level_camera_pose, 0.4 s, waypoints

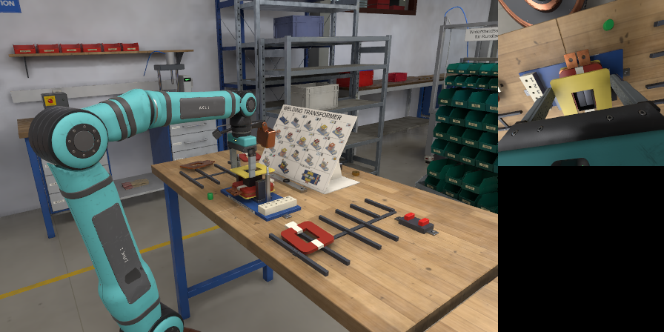R -33 380 1123, 0 100 0, -55 0 83, 104. Base. Camera 495, -1 31 95, 100 3 0
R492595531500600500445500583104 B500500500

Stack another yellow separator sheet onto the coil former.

R492598531500600500445500583093
